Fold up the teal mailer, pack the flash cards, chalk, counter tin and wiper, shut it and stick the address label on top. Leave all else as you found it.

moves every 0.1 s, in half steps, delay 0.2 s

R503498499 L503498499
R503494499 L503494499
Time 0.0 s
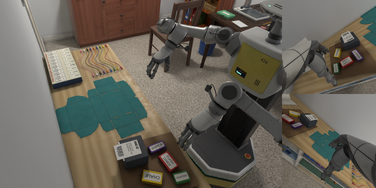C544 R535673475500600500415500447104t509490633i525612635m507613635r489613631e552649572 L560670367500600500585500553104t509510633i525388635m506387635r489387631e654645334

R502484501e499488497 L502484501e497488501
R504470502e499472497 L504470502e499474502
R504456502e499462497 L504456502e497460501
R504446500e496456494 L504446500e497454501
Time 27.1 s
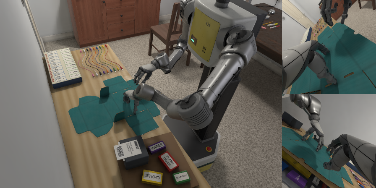C544 R506712498450576459441435451042t514523634i525581635m507581635r489543571e594694603 L495724458486599495552503415100t509507634i525391635m506391635r489456571e556637372

R449484472e422510483 Lt500498501
R445494471e428512475
R445504471e440512471
R448514473e453512469
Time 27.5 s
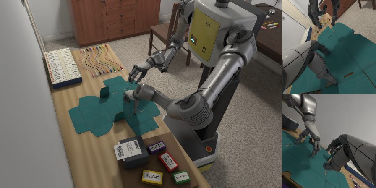C544 R497707493450576459441435451044t514521634i525581635m507581635r489544571e578695602 L495724458486599495552503415100t509507634i526391635m507391635r489456571e556637372

R457522479e469512470
R467524485e482510472 Lt500498500
R483516490e490506482
Re495502492
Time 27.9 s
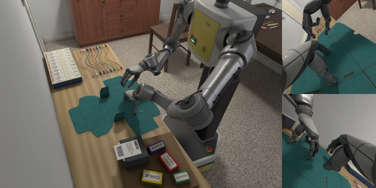C544 R485710487450576459441435451045t514520634i525581635m507581635r489544571e567698594 L495724458486599495552503415099t509506634i526391635m507391635r489456571e556637372

Lt500498500
hold
hold
hold
R499500502
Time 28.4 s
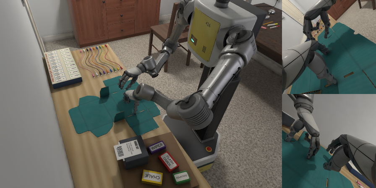C544 R484712486450576459441435451045t514520634i525581635m507581635r489544571e567699593 L495724458486599495552503415100t509507633i526391635m507391635r489456571e556637372

hold
hold
Lt500497501m501500500
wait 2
R502458501
R505422503 Li503504501
R528428515
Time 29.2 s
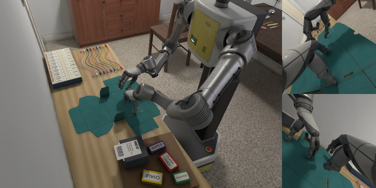C544 R483711486450576459441436451045t514520634i525581635m507581635r489543571e565698594 L495724458486599495552503415099t509507634i526391635m507391635r489456571e556637372

R553456528
R573492537
R580518541e593490535 Lm499500500
R582530542
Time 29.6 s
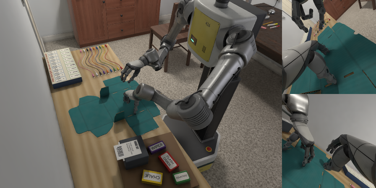C544 R489699489450576459441435451045t514520634i525581635m507581635r489544571e564695600 L495724458486599495552503415099t509507634i526391635m507391635r489456571e556637372

R580536541 Lt500497501
R570546535
R556556527
R536566517
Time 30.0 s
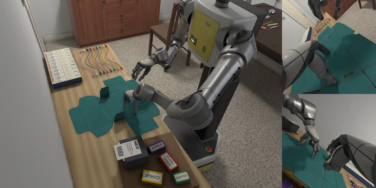C544 R506704498450576459441435451045t514520634i525581635m507581635r489544571e588692607 L495724458486599495552503415099t509507634i526391635m506391635r489456571e556637372

R520566510 Lt501497500
R509544505
Li502504501
hold
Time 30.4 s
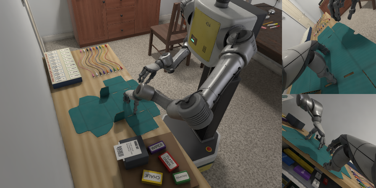C544 R514716502450576459441435451045t514520634i525581635m507581635r489544571e611691599 L495724458486599495552503415099t509506634i526391635m506391635r489456571e556637372

hold
R494506499 Lm501500500
R489514496 Li502505501
R485518493500498500500
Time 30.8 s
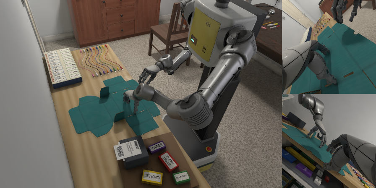C544 R515719502450576459441435451045t514520634i525581635m507581635r489544571e614692596 L495724458486599495552503415100t509507633i526391635m506391635r489456571e556637372

R485514493
R485508493
R487502494
R487498494 Lt501496501
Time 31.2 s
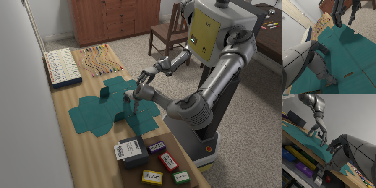C544 R511722501451576458442435451045t514520634i525581635m507581635r489544571e611694594 L495724458486599495552503415100t509507633i526391635m507391635r489456571e556637372

R490498494
R493498496
Lt501495502
R497496501t501504500e482498515
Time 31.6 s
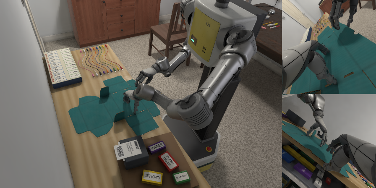C544 R509722500451576458442435451047t513518634i525581635m507581635r489544571e608695595 L495724458486599495552503415100t509507633i526391635m507391635r489456571e556637372

R497490501t501506500e476496520
R497482501e473496521 Li502506502m500500501
R497474498t501507500e469498524
R491464495t501508499e452496529
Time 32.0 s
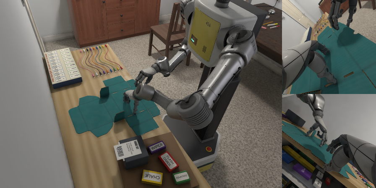C544 R509721500451577459441436451049t513516634i525581635m507581635r489544571e605694597 L495724458486599495552503415099t509506634i526391635m507391635r489456571e556637372

R485458493t502510499e436496532
R478454489t502511499e429498525 Lt500497501i500502501m500502500
R473456483t502513499 Lt500493501i500503501m500504500r500500497
R464462478t502514499 Lt500493501
